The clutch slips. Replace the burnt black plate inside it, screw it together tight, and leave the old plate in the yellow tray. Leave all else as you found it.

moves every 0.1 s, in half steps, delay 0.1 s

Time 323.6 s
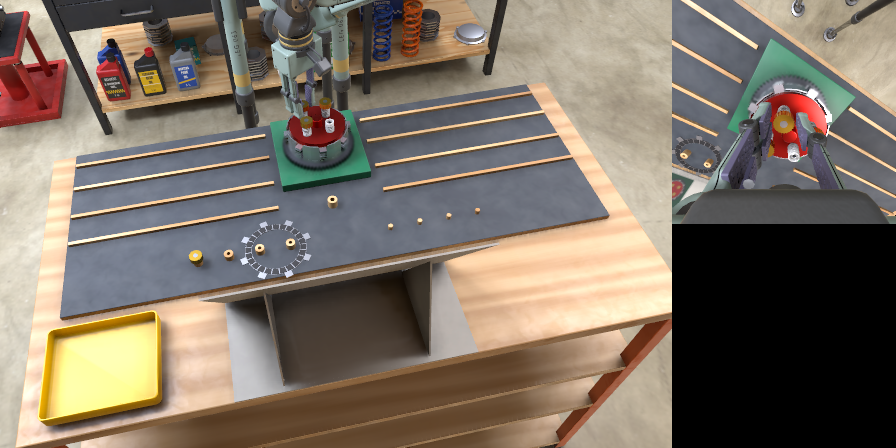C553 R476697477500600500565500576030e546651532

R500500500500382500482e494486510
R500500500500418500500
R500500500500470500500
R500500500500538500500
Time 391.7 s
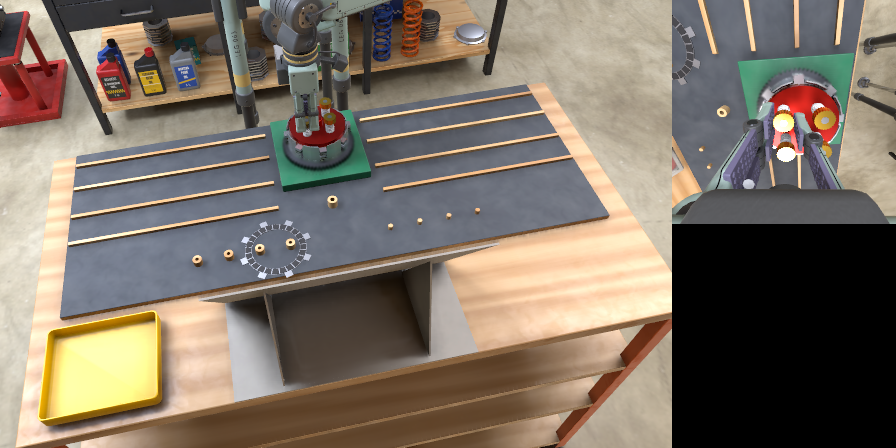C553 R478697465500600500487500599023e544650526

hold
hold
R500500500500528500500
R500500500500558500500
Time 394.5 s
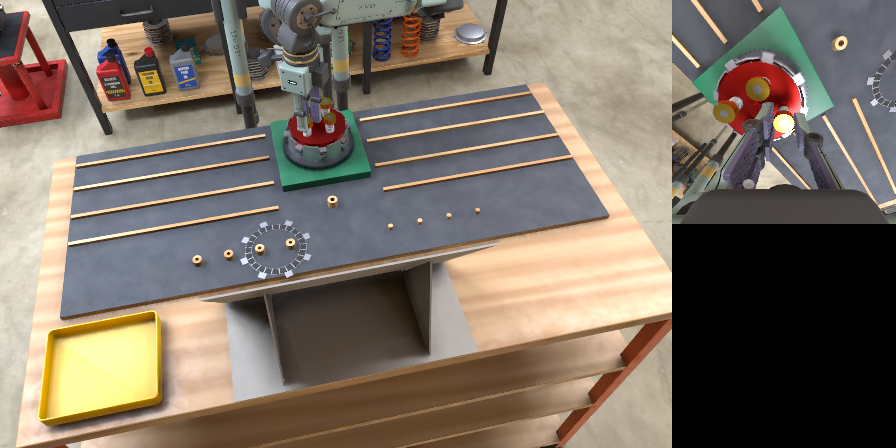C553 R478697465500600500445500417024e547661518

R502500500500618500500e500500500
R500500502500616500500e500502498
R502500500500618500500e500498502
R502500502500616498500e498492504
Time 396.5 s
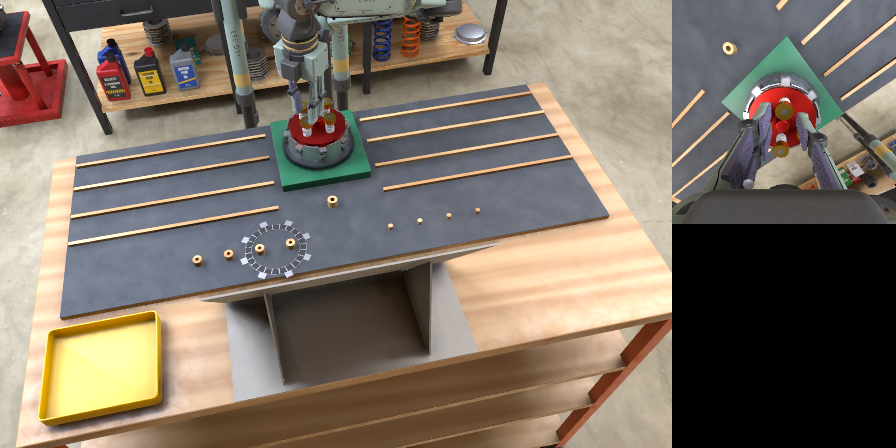C553 R479689467500600500409500542031e546659519

R506490508500406500500e491442552
R504498504500392500500e485436556
R504500504500392500500e491462536
R504500506500388500500e498486520
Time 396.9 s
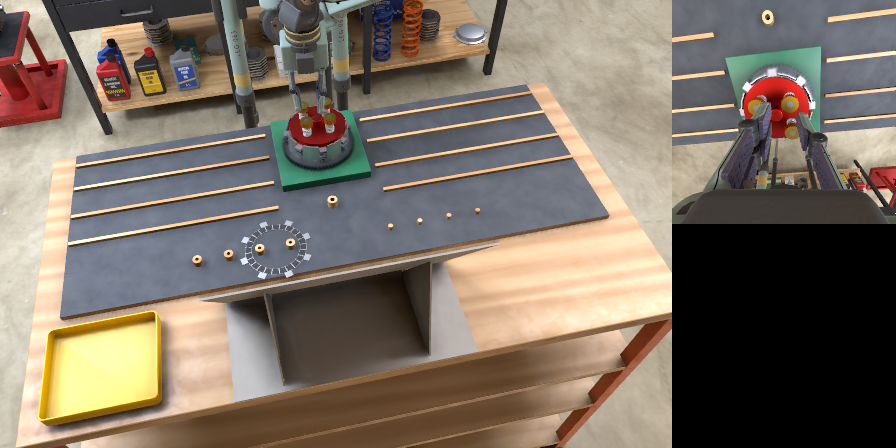C553 R480688468501600500402501480031e544650527

R504498506500390502500e504506506
R504498506500390500500e504504508
R506500508500390500500e502498512
R506500508500392500500e504500514
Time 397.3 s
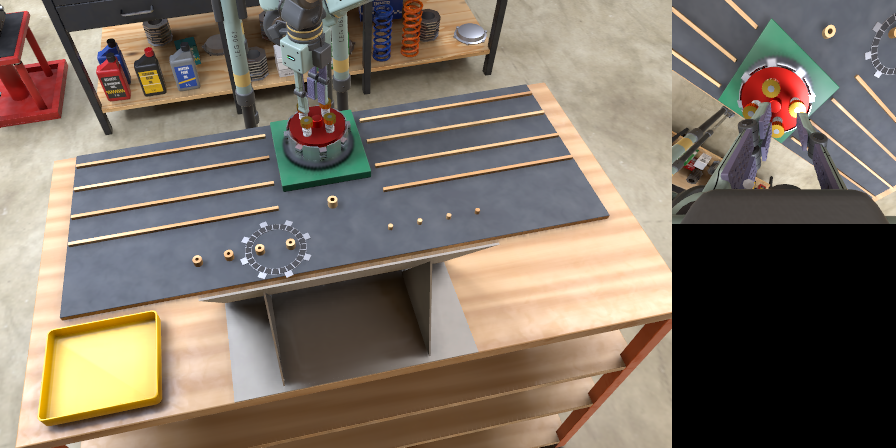C553 R481688469500600500454500411031e544648530

R506498510500390500500e504500512
R506500510500388500500e502496516
R506500510500388500500e502500514
R508500510500388500500e504504512
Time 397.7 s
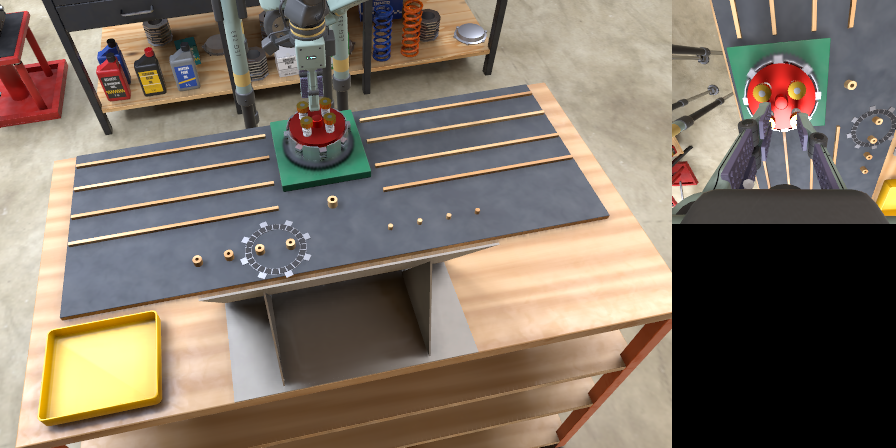C553 R482688471500600500531500405031e545648533

R508500510500388500500e504504510
R506500510500390500500e502500512
R506500510500390500500e504504510
R508500510500388500500e506510506
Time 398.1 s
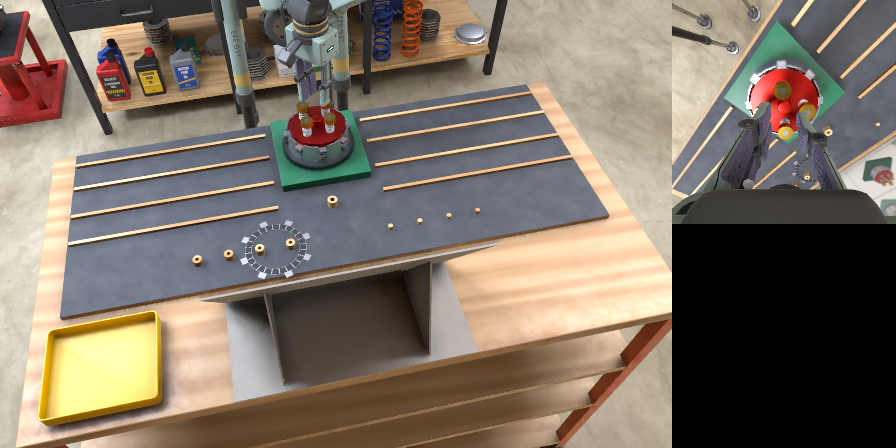C553 R484688473500600500590500456031e545649536

R508500510500388500500e504504510
R506500508500390500500e502502510
R506498510500388500500e502500512
R506500510500388500500e504504512
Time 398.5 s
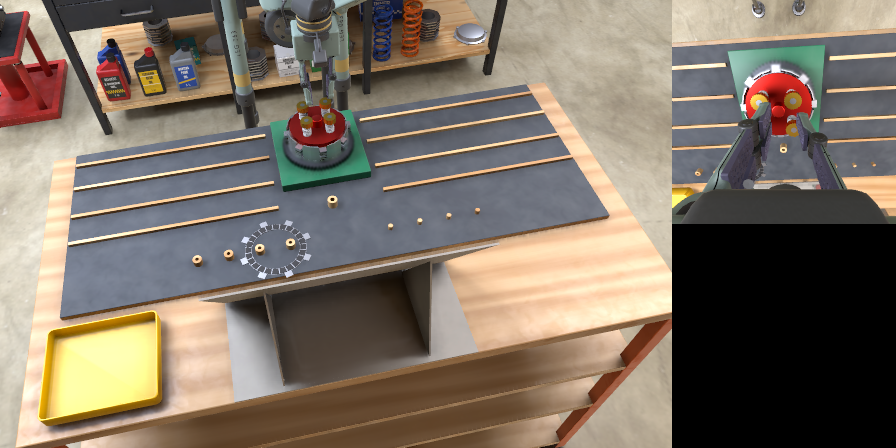C553 R485688475500600500597500524031e546649538

R506500510500388500500e504506508
R506500510500390500500e504506510
R508498508500390500500e504506510
R508500508500392500500e502502512
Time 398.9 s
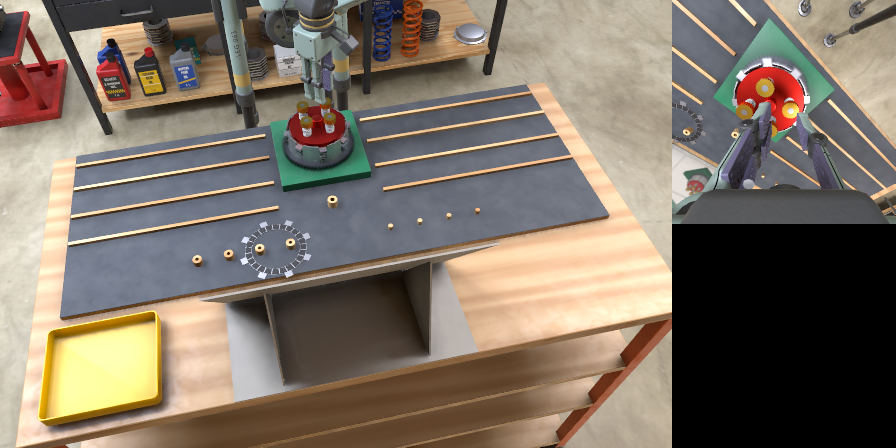C553 R487688478500600500542500591031e547651540

R506500508500400502500e502500514
R504500508500422500500e500498512
R502500506500444500500e498496510
R502500502502470500500
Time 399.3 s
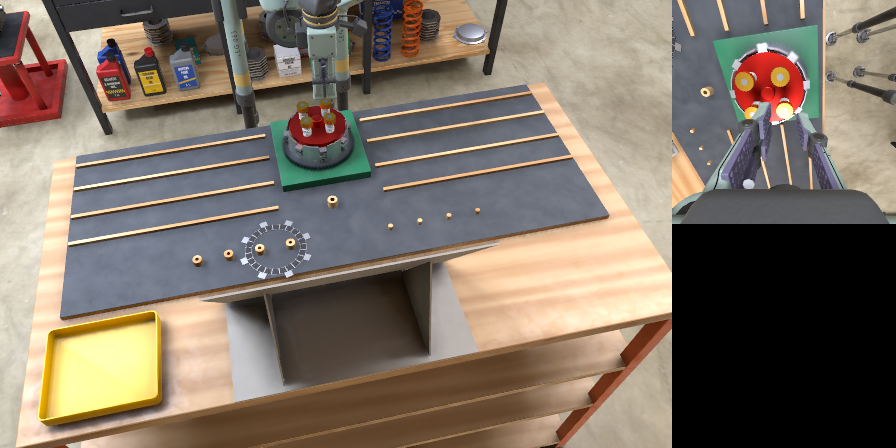C553 R488688479500600500485500599031e547650543

hold
R500500500
hold
R500502500
R500514500
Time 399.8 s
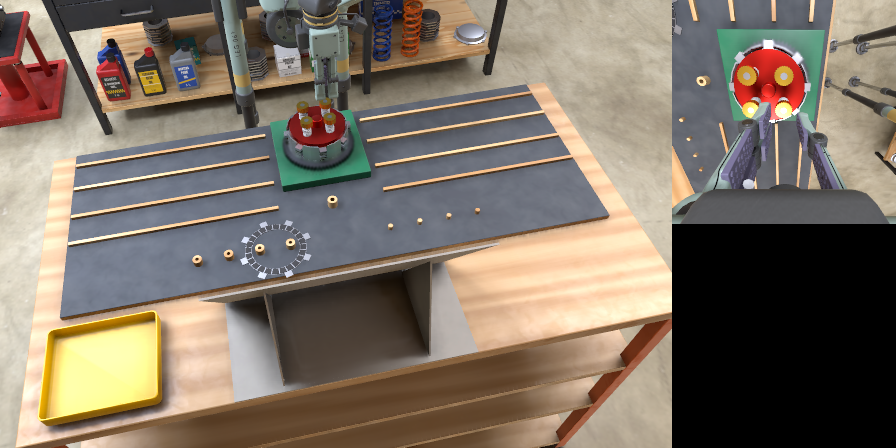C553 R488688479500600500480500598031e547650543

R500526500
R500528500
R500524500
R500522500
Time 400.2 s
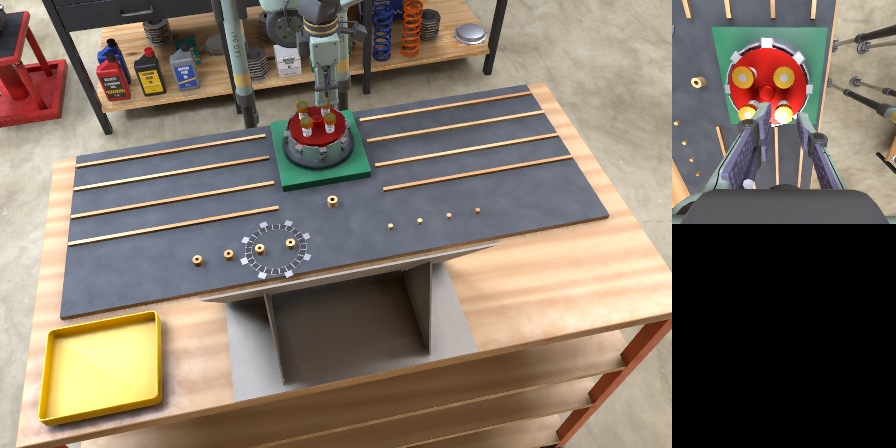C553 R488693479500600501480499598031e548652544

R500518500
R500516500
R500516500
hold
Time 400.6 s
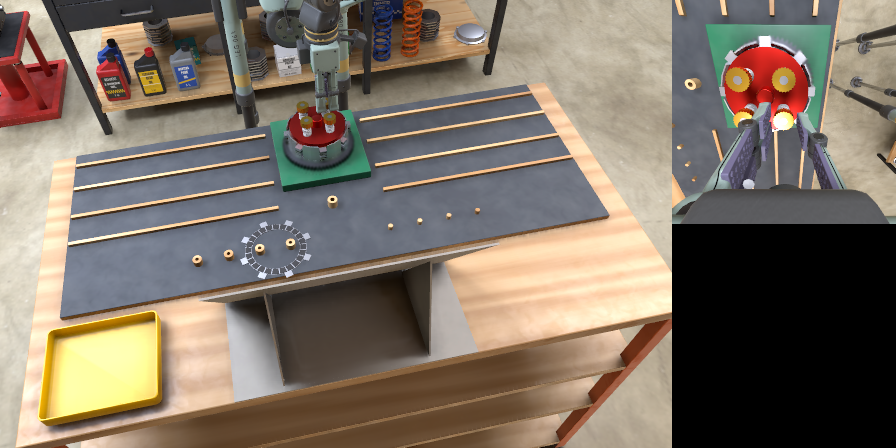C553 R488696479500600500480500598031e548653544

hold
hold
R498500500498500500481
hold
R500500500500500500500
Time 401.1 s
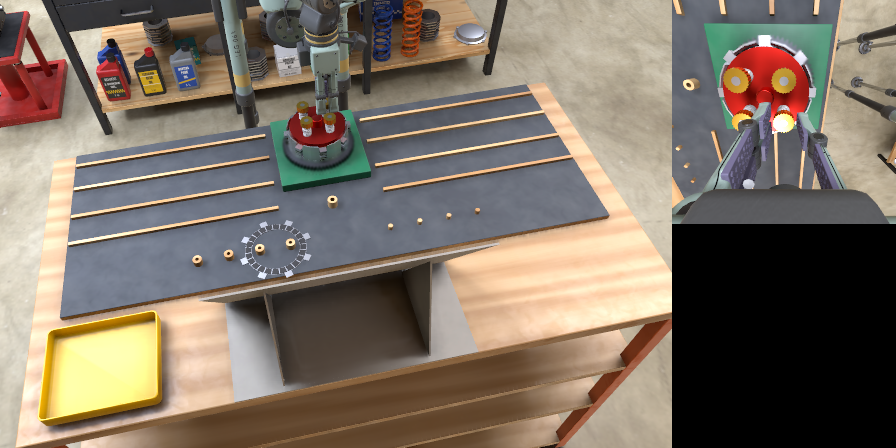C553 R487697479500600500480500598029e548653544

hold
hold
hold
hold
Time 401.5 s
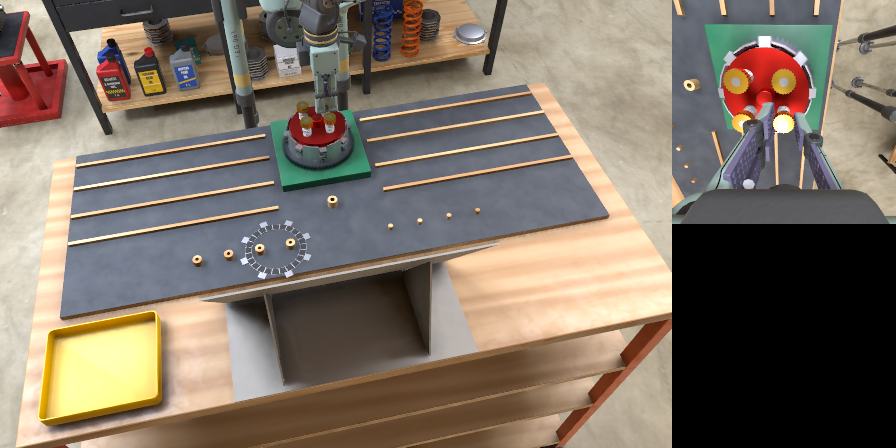C553 R487697479500600500480500598023e548653544

hold
hold
hold
R502500500500528500500e510524484
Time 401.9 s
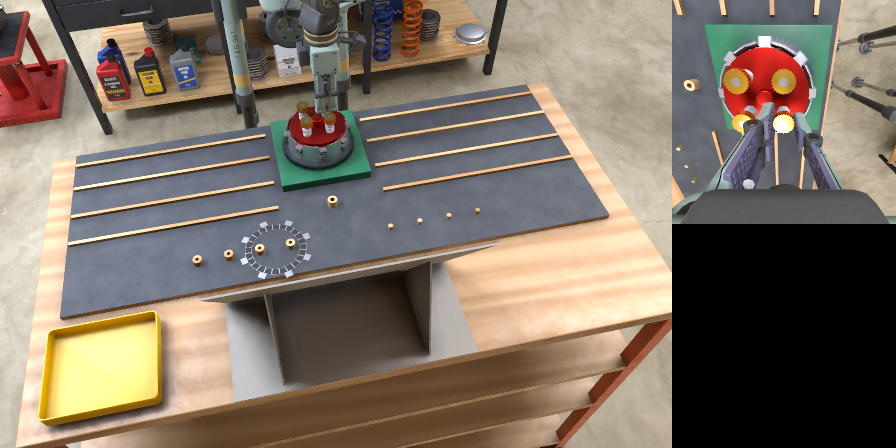C553 R487697479500600500480500598023e548653544

R502500500500558500500
R502500500500584500500
R500500500500600500500e510532476
R500500500500610500500e502508492
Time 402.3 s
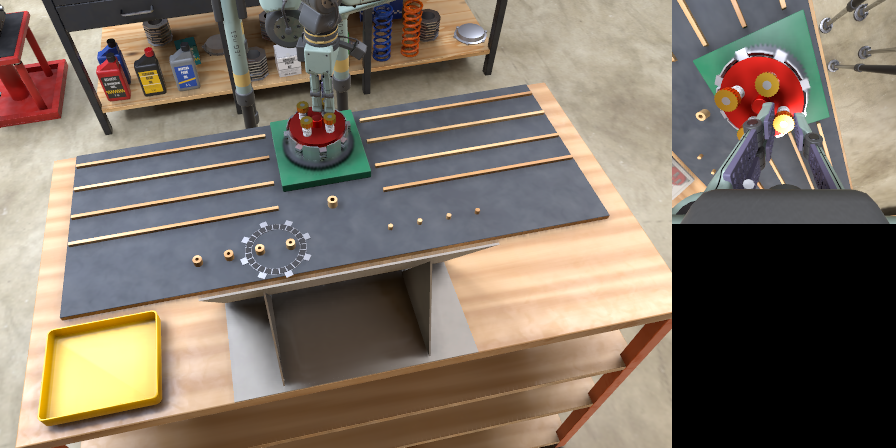C553 R487697479500600500535500594022e551661538

R500500500500612500500e498494504
R500500500500610500500e498496504
R500500500500610500500e500504496
R500500500500612500500e500500498
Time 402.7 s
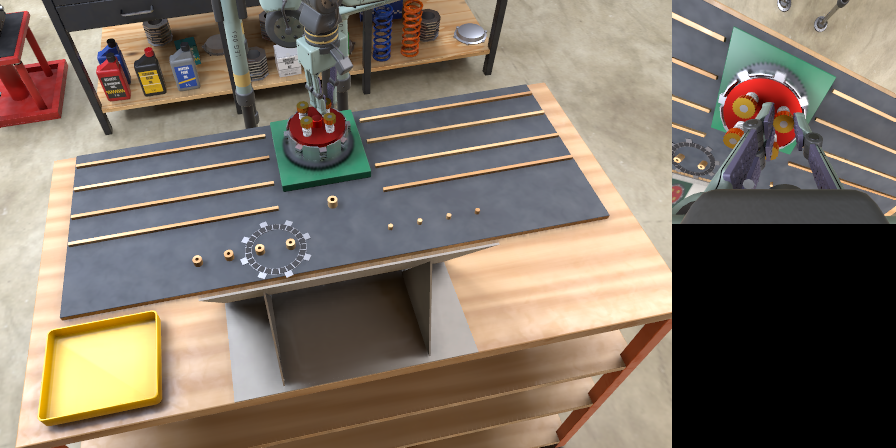C553 R488697479500600500592500540022e551661538

R500500500500610500500e500498500
R500500500500614500500e498498500
R500500500500614500500e500504496
R500500500500612500500e498496502
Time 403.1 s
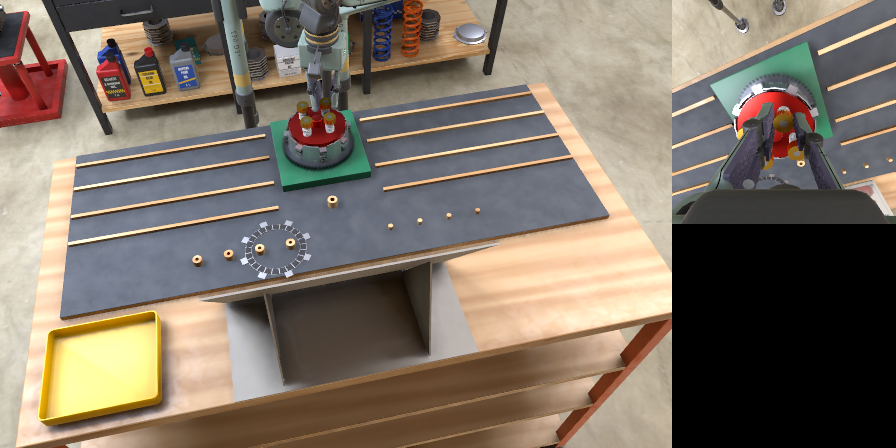C553 R488697479500600500596500473024e551661538

R500500500500608500500e502504498
R500500502500572500500
hold
R498500500500508500500
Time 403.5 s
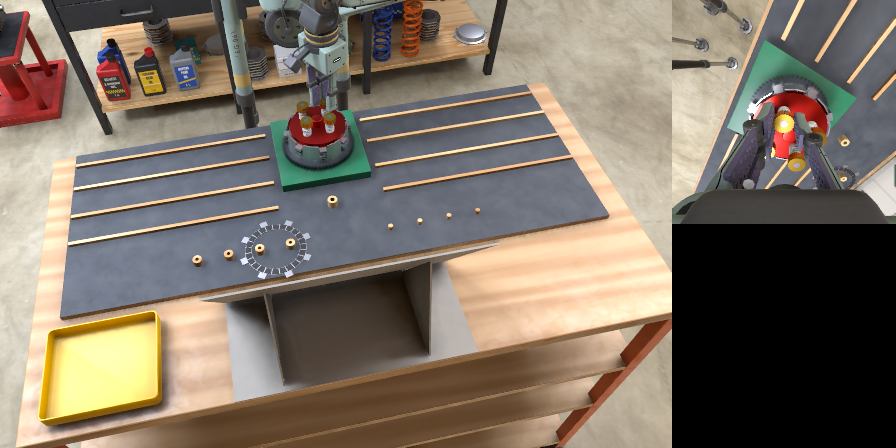C553 R488697479500600500564500423023e551662538

hold
hold
R500500502500534500500e498490508
R500500502500568500500e498490510
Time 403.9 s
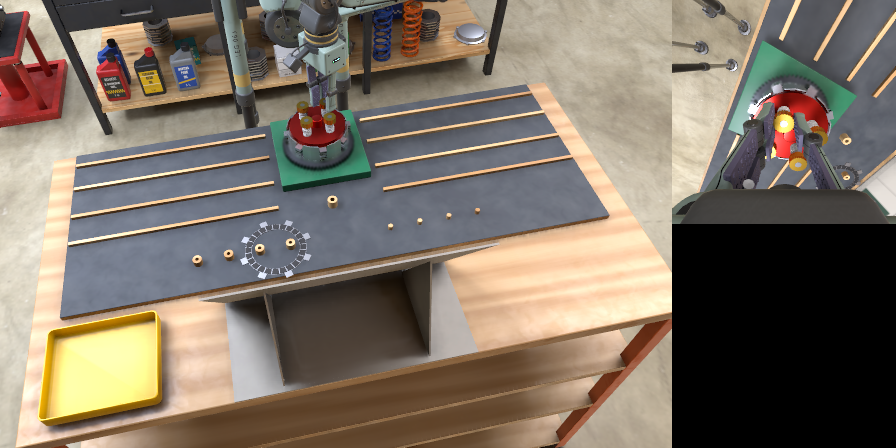C553 R488697479500600500561500421023e551662537

R500500502500594500500e500502500
R500500502500610500500e500504498
R500500502500616500500e498500498
R500500502500616500500e498498500
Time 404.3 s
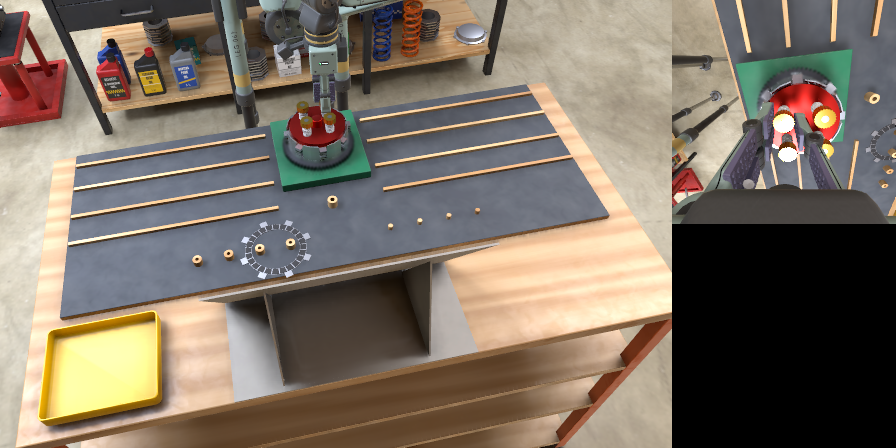C553 R488697479500600499488499401023e551661539

R500500502502616500500e500502496
R500500502500616498500e498498498
R500500502500614500500e500502498
R500500500500618500500e500500500
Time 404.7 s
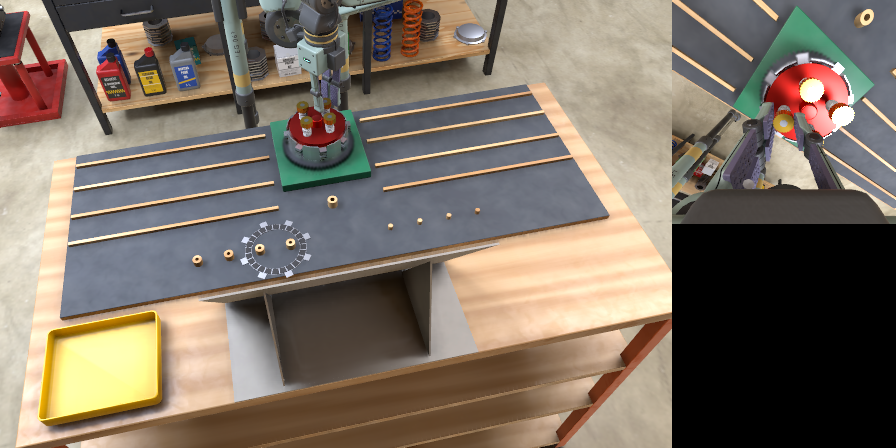C553 R488697479500600499427500432023e551661538

R500500502502618500500e500500498
R500500500500618500500e500500498
R500500502500616500500e506522484
R500500500500608500500e504520484
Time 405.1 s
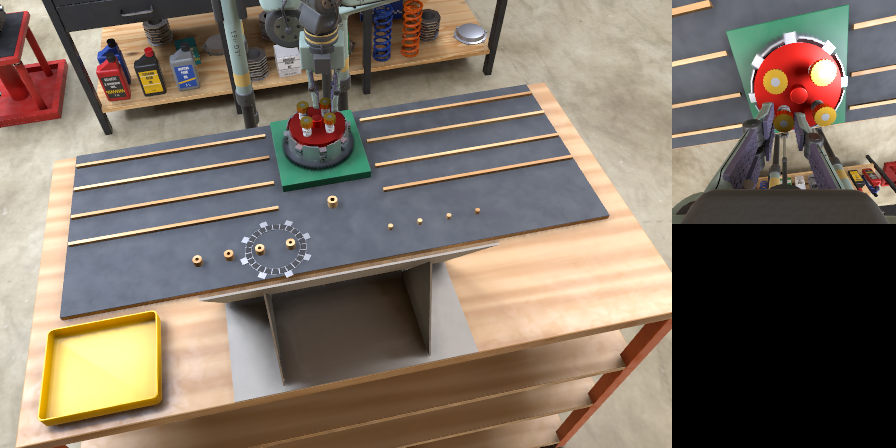C553 R488697479500600500402500518024e552662537

R500500500500570500500e502508494
R500500500500528500500
hold
hold
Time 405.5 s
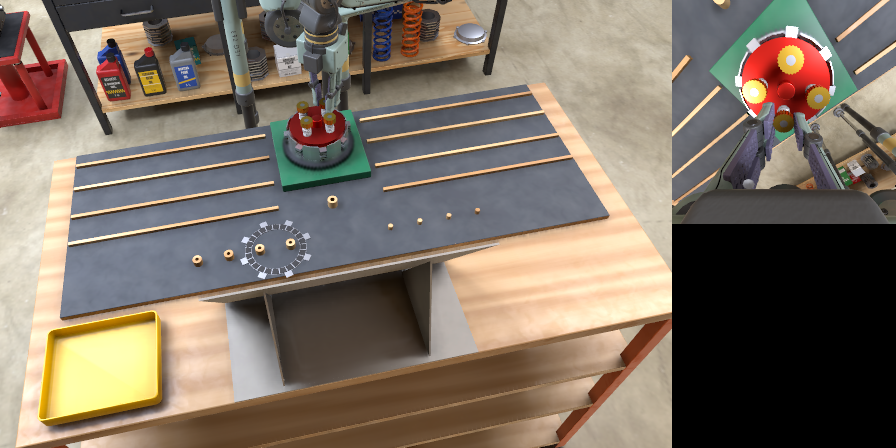C553 R488697479500600500412500547022e552663537

R500500500500502500510
R500500500500502500508
hold
hold
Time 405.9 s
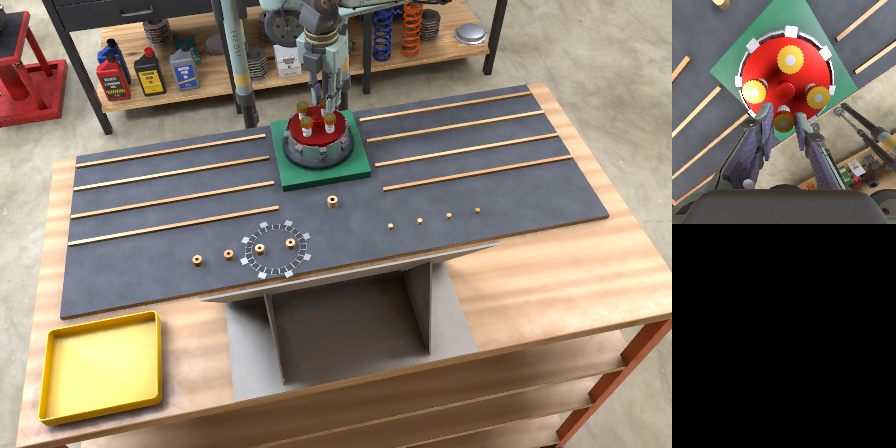C553 R488697479500600500412500548029e552663537

R500496500
R500480500
R498464498500498500503
R492458486500486500500
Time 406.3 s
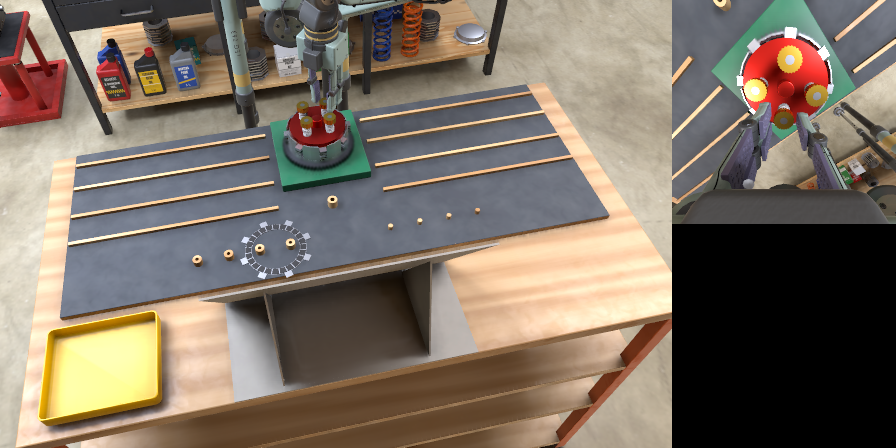C553 R487693479500600500412500547031e551662536

R485464470500470500500e476448486
R473482447500438500500e464430479
R463498431500410500500e461440455
R456506415500392500500e464468421
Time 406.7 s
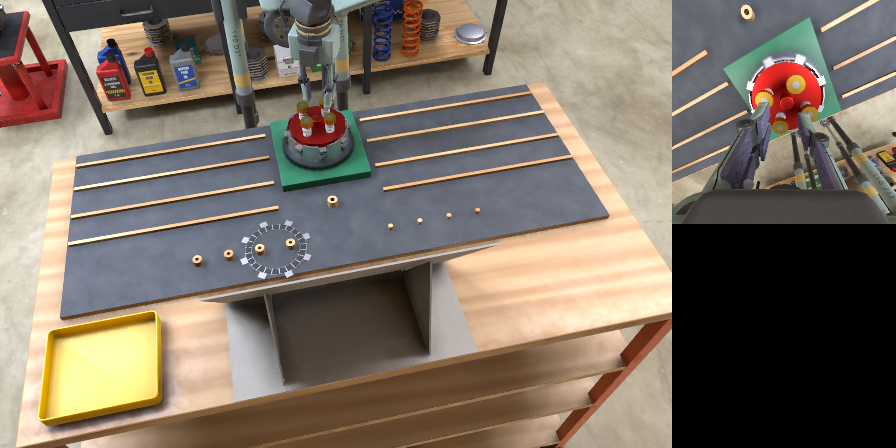C553 R482689469500600500400500508034e545649530

R454510409500390500500e468496403
R452518407498390500500e468510397
R452526409498390500500e466520401
R452536411498390500500e464524407
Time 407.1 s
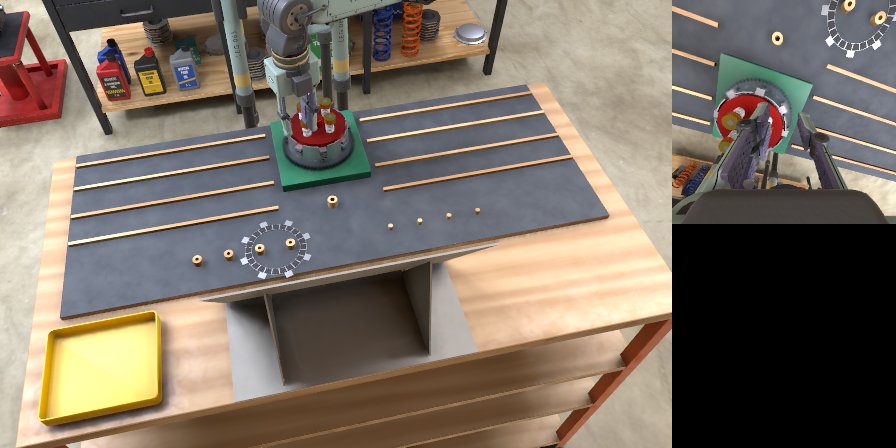C553 R474691452500600501418501442034e539649515

R454544413498392500500e462520419
R454554413498390500500e460528421
R456562415498392500500e455524429
R458560419498400500500e457524437
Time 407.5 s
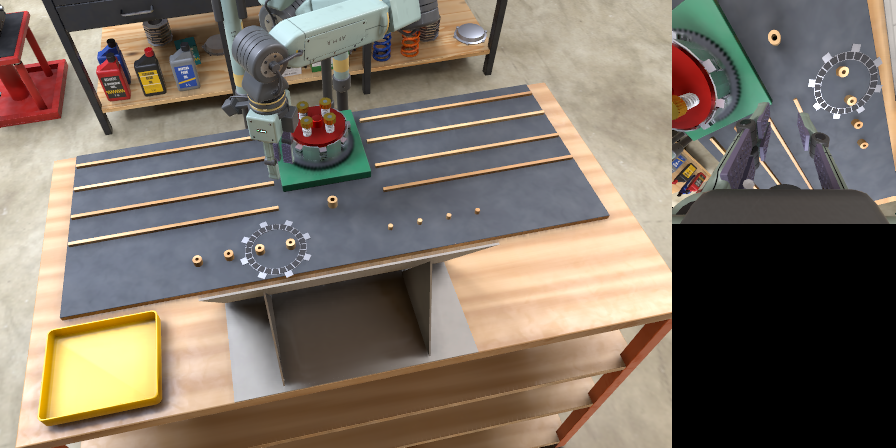C553 R463702432500600501492501400034e528655493

R461554427498410500500e461534439
R471542447498434500500e471530455
R481530464498456500500
R492514482496478500500
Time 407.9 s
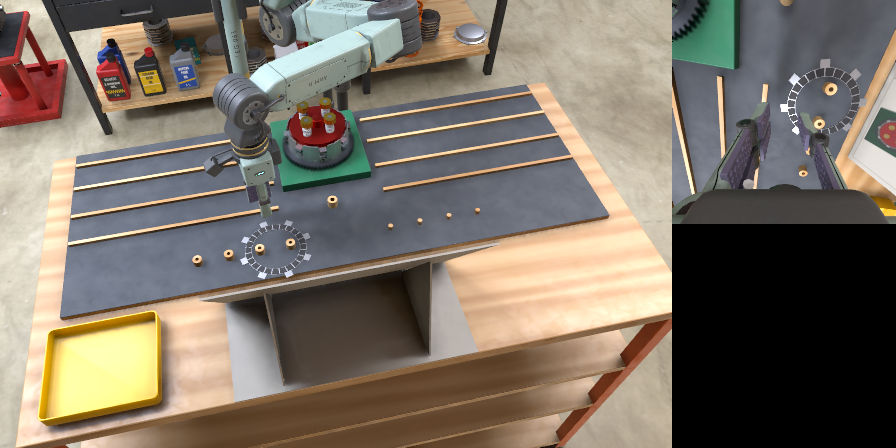C553 R457711420500600501542501409034e521659483

R498504494498492500500
R500500500
hold
hold
hold
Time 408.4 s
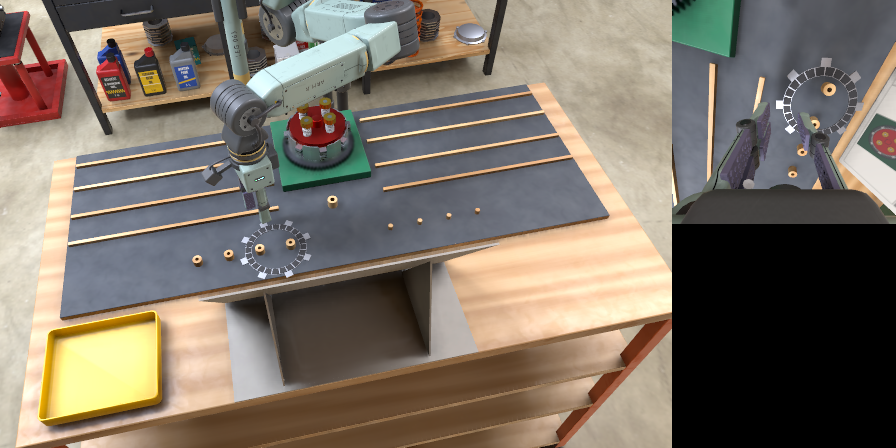C553 R457712420500600500545500411034e521659482

R500518500
R500534502500502500500
R502542502
R502540502500502500500
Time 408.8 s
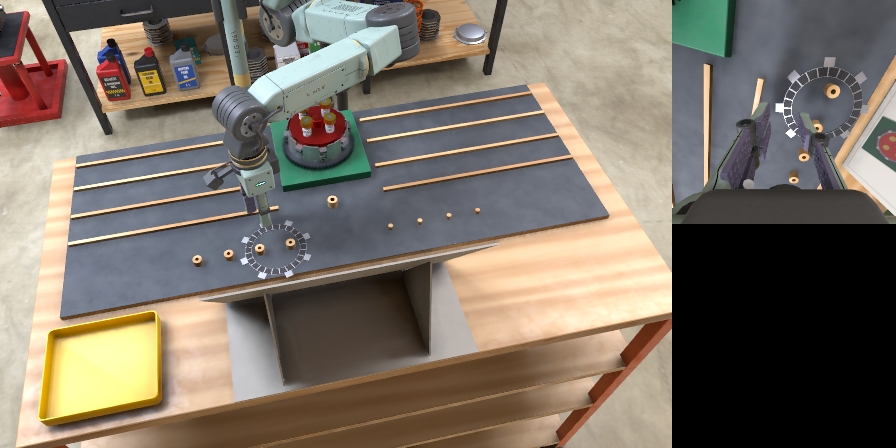C553 R457717420500600500544500410034e522662482

R500534500
R500526500
R500520500
R500518500
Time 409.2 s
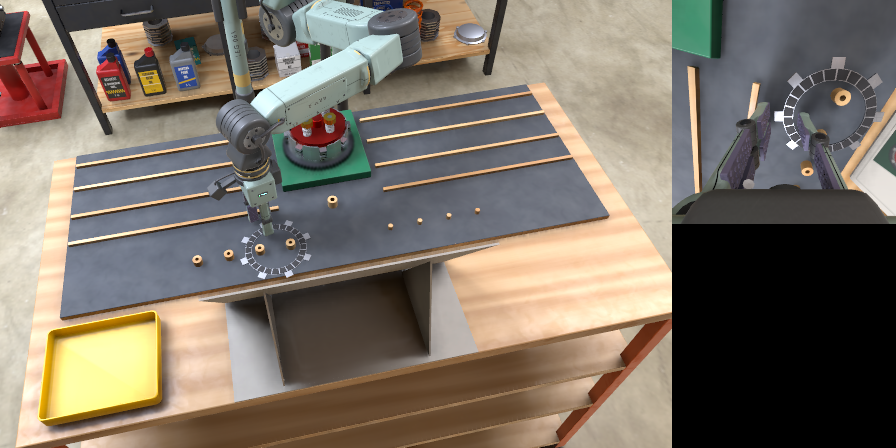C553 R457723420500600500544500410034e522664482

R500510500
hold
R500502500500500500490
R500502500500500500490
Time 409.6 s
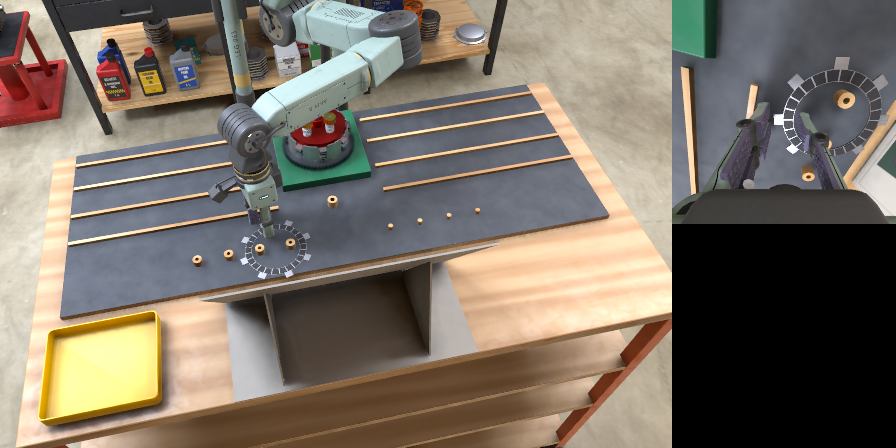C553 R457724420500600500544500410033e523665482

R500502500500500500484
hold
hold
hold
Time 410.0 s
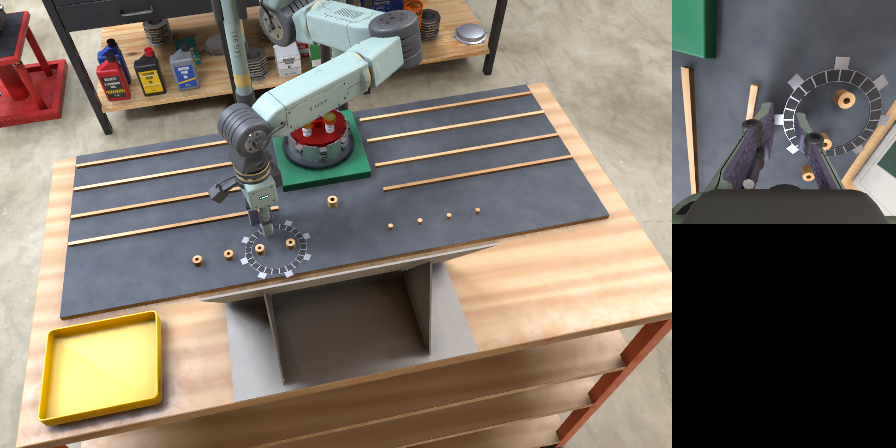C553 R457724420500600500544500410024e523665482

hold
R500502500500500500490
hold
hold
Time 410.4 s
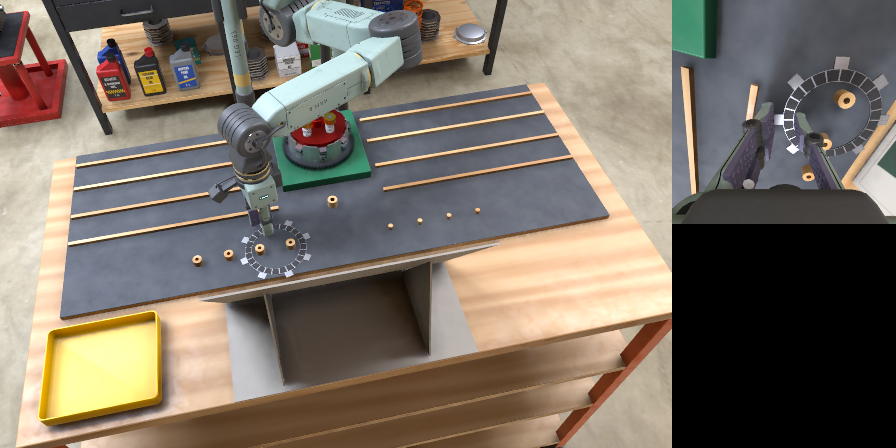C553 R457724420500600500544500410024e523665482

R500494500
R500488500
R500482500
R500482500
R500476500
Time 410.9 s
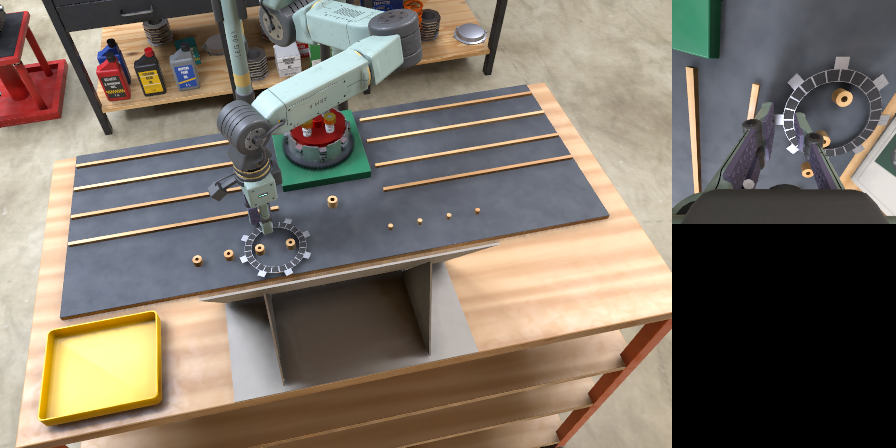C553 R457722420500600500544500410024e523664482

R500470500500502500500
R500468502500514500500
R500468502500530500500
R500472502500560500500
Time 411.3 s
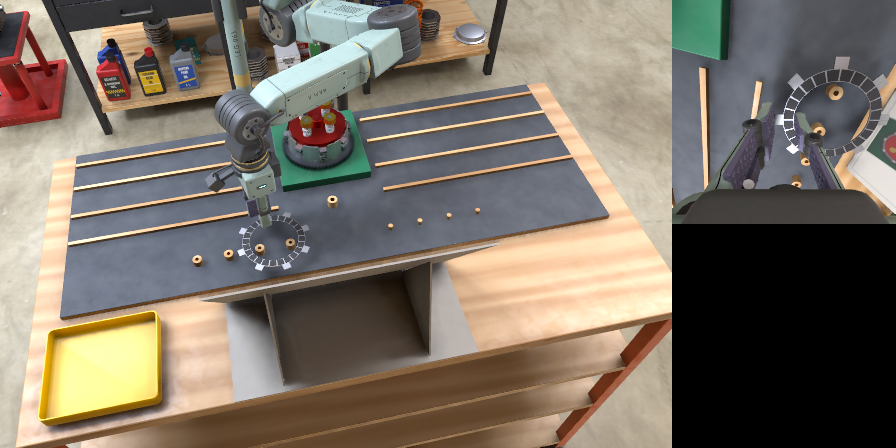C553 R457716420500600500537500407024e522662483

R498472504500588500500
R498474506500606500500
R498472508500608500500
R498470508500606498500
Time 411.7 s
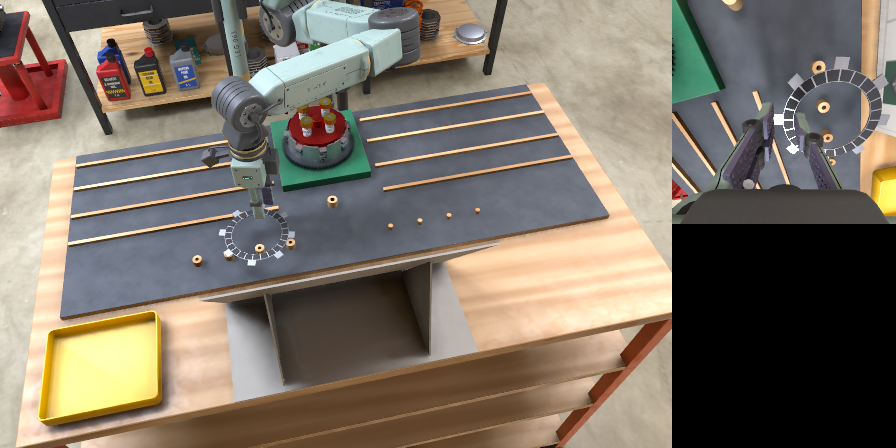C553 R457710421500600500475500403024e522664482

R498472506500600498500
R500478506500580500500
R500486504500554500500
R500492502500530500500
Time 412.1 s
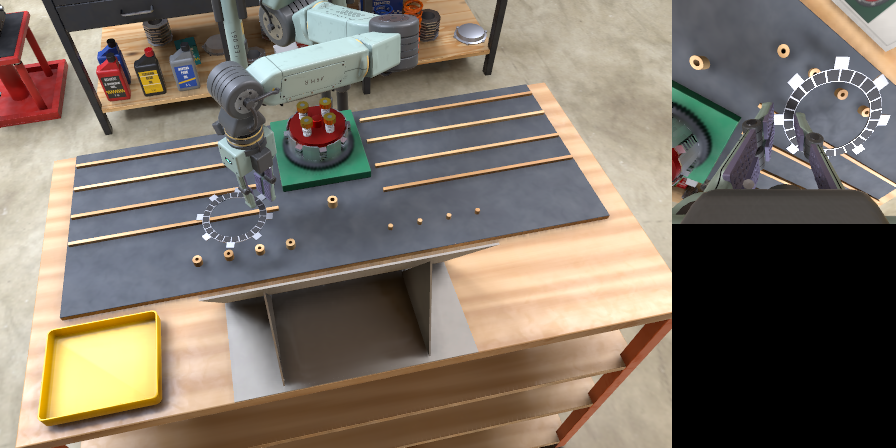C553 R456705423500600500422500437024e522665481

hold
hold
hold
B500499500
B501495500
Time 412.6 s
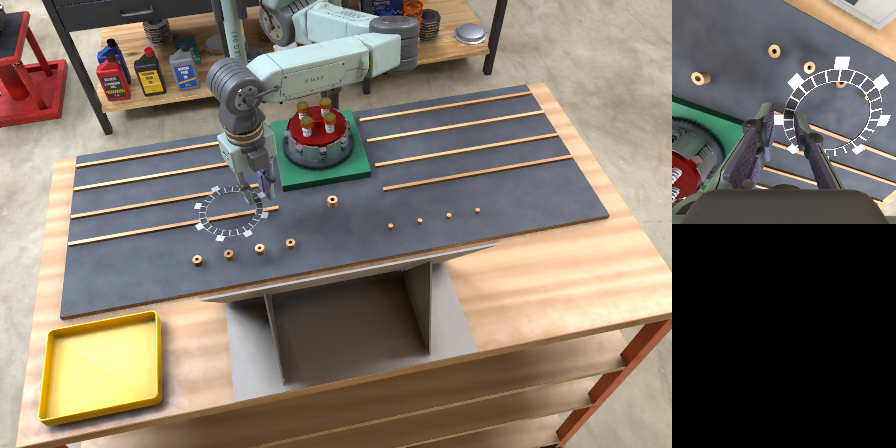C553 R456704423500600500417500444024e522666480

B502489500
B503483500
B503478500
B504473500
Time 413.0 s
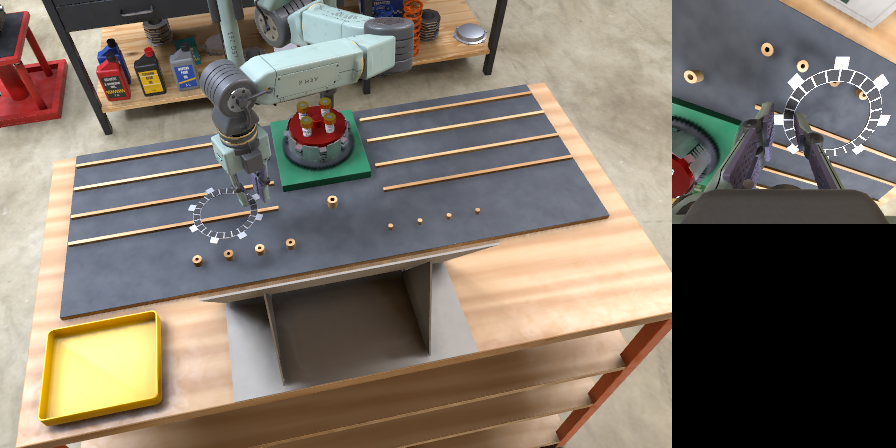C553 R453704421500600500417500444024e518666479

B505469500
B506465500
B506462500
B506459500
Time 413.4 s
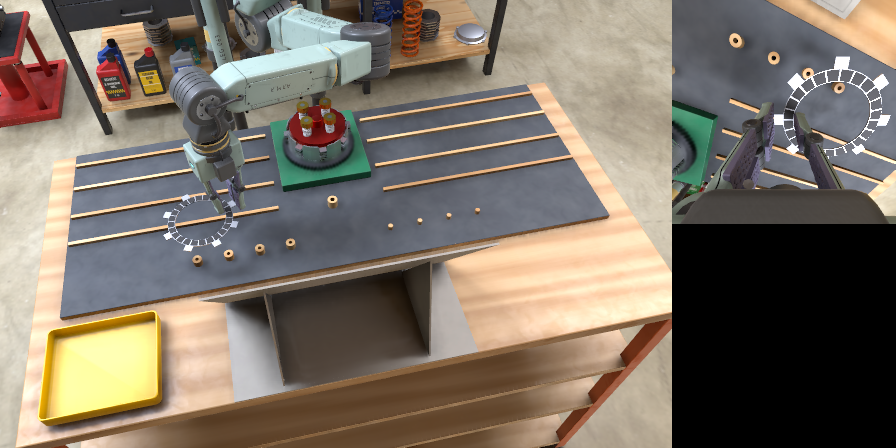C553 R439704416500600500417500444024e502666473

B506458499
B507457499
B507456500
B507456500
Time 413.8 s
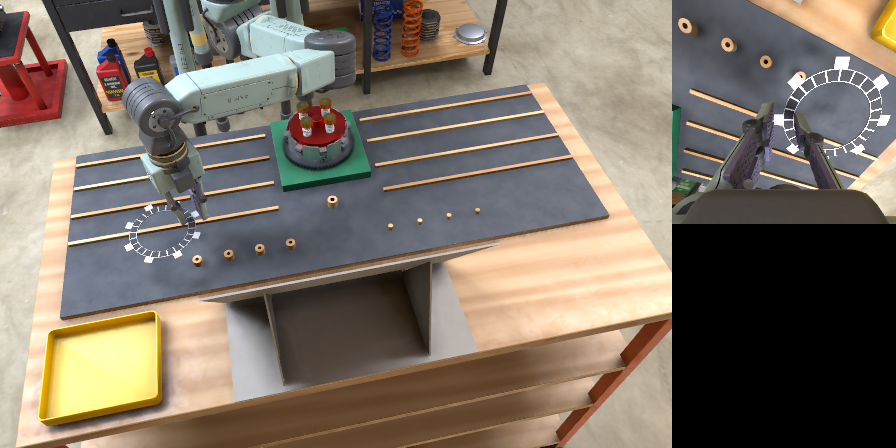C553 R424704411500600500417500444024e489666469

B507457500
B507458500
B506461500
B505465500
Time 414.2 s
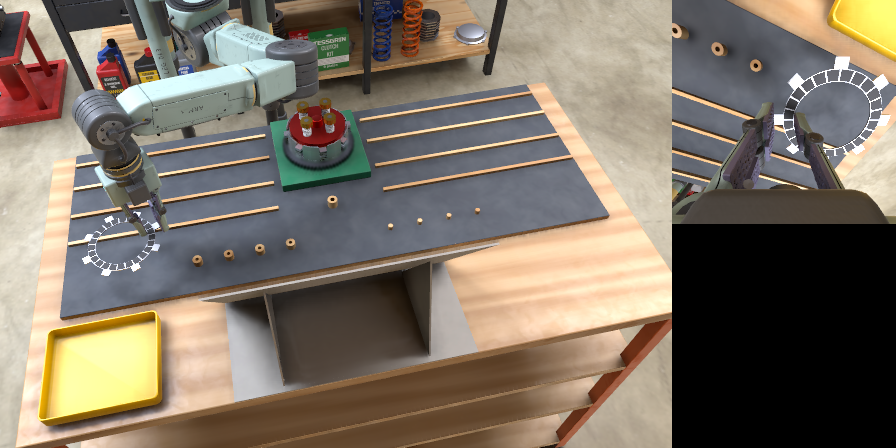C553 R405704403500600500417500444024e468666461

B505470500
B504474500
R502500500 B503478500
B502484500
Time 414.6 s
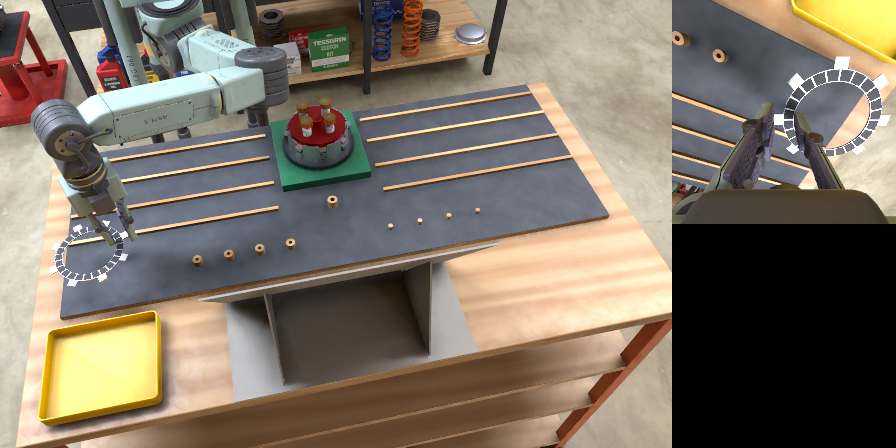C553 R393704399500600500417500444024e458666457

B502490500
B501495500
hold
hold
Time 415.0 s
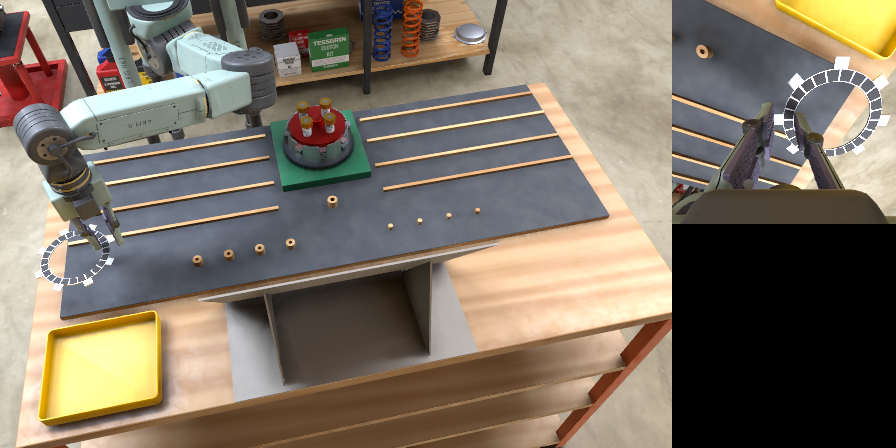C553 R390704398500600500417500444024e455666456

hold
hold
hold
R516500496
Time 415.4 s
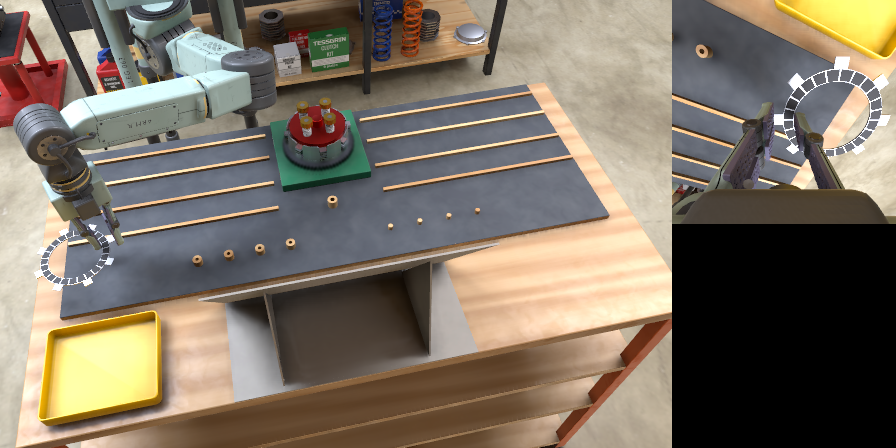C553 R389704398500600500417500444024e455666456

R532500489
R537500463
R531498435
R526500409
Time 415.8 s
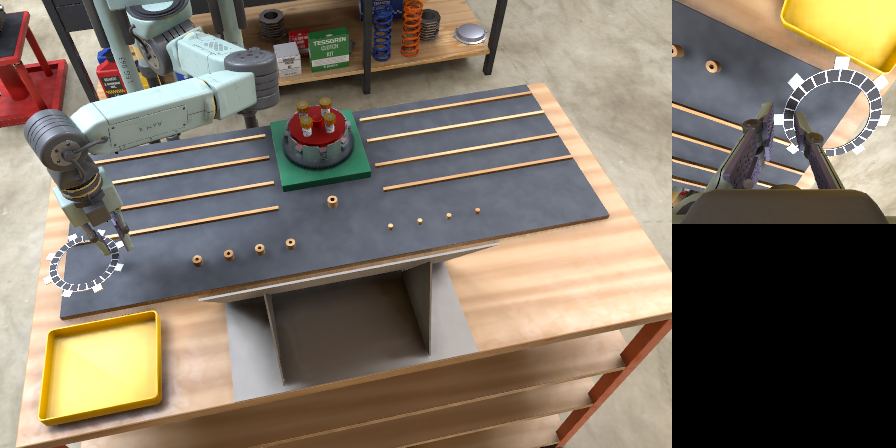C553 R396704391500600500417500444024e455666455

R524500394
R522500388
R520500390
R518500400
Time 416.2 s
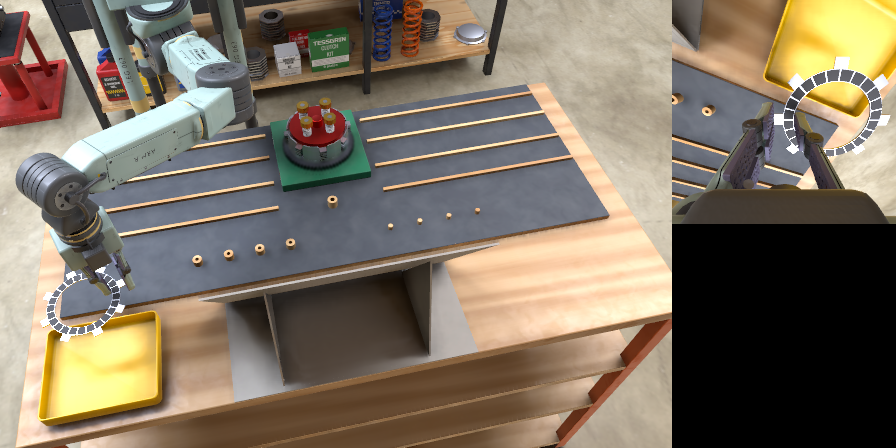C553 R401704369499600502417500444014e440667446

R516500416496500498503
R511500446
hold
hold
